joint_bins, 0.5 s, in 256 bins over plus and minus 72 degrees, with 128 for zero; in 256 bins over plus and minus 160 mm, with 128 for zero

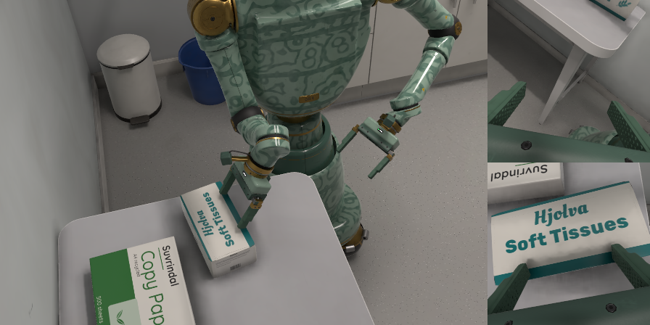R joints 24 -10 -5 111 67 155 -5, 452 -287 93, 9 -53 -84, -99 -17 1, 110. L joints -6 46 -37 119 76 -28 145, 307 93 -8, 35 -80 -49, -87 -47 16, 110. Torso joints 284. Camera 1382 -396 1228, -68 11 -72, 23 97 -7

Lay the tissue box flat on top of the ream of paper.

126 129 128 125 137 120 139 255 128 128 128 128 128 127 129 255 128
